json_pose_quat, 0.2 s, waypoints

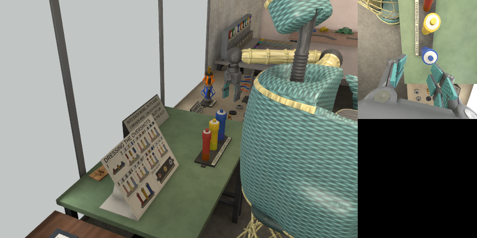R 530 -510 298, 0 0 -100, 100 -9 0, 60. Base. Camera -237 1031 1064, 52 -71 -47, -81 -59 0
{"arm": {"position": [0.530, -0.510, 0.298], "rotation": [0.001, 0.738, 0.675, -0.003], "gripper": 0.060}, "base": [0.000, 0.000, 0.000]}

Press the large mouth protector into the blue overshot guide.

{"done": true}
